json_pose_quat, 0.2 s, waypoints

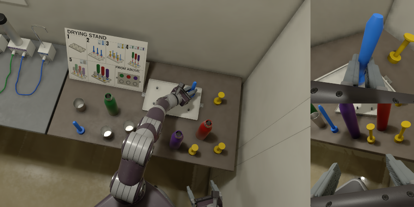R 295 10 989, 32 67 -67, 90 -43 0, 94. L 617 399 878, 91 -2 -42, -3 -100 0, 17. Base. Camera 65 68 2193, 25 28 -93, 78 -63 2
{"right": {"position": [0.295, 0.010, 0.989], "rotation": [0.219, -0.771, -0.489, -0.345], "gripper": 0.094}, "left": {"position": [0.617, 0.399, 0.878], "rotation": [0.006, 0.843, -0.012, 0.538], "gripper": 0.017}, "base": [0.000, 0.000, 0.000]}

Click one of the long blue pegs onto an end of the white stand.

{"right": {"position": [0.296, 0.009, 0.988], "rotation": [0.219, -0.771, -0.489, -0.344]}, "left": {"position": [0.618, 0.396, 0.860], "rotation": [0.009, 0.846, -0.010, 0.532], "gripper": 0.000}, "base": [0.000, 0.000, -0.001]}
